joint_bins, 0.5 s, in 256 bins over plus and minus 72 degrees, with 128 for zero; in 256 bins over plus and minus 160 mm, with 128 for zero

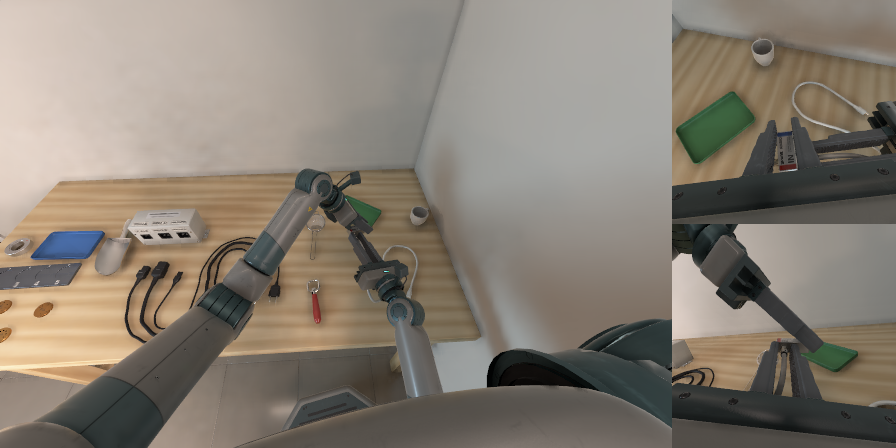R joints -19 -7 4 120 45 -22 151, 551 -187 133, 98 17 -8, 13 -93 -34, 19. L joints 40 -8 -44 80 -135 84 -26, 589 -228 133, 3 -59 -81, -98 -17 9, 24. Torso joints 877. Camera 129 -19 747, 62 -15 -77, -24 -97 0

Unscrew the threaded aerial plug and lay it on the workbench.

127 139 118 128 106 137 99 0 128 128 128 128 128 128 128 0 128
